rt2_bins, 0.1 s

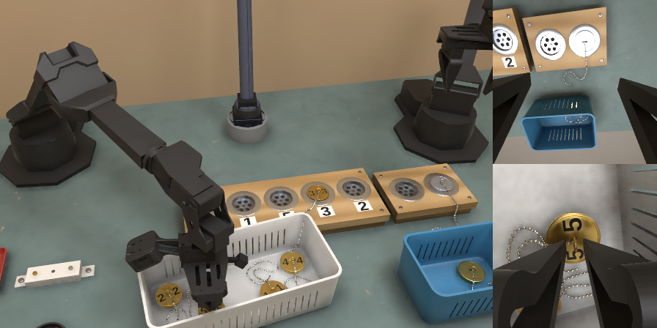R 500 -101 35, 14 -2 -99, 99 6 14, 13. L 257 367 260, 3 -4 -100, 7 100 -4, 66. Camera 912 -71 667, -76 6 -64, 8 100 0

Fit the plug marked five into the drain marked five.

0 128 128 127 128 128 128 215 128 128 128 128 128 128 0
